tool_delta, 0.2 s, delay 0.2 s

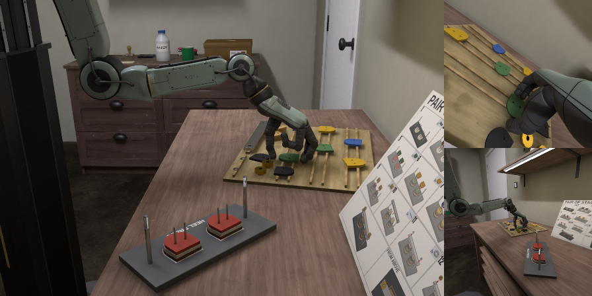R 166 422 1067, 0 100 -1, 97 0 -25, 62, tips 19 15 149, 31 96 150, 8 97 150, -13 48 80. Base. Camera 452, -1 35 94, 100 2 0

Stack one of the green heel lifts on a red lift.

R500500500500500500487t500507500i500492500m500492500r500500500 B500500500
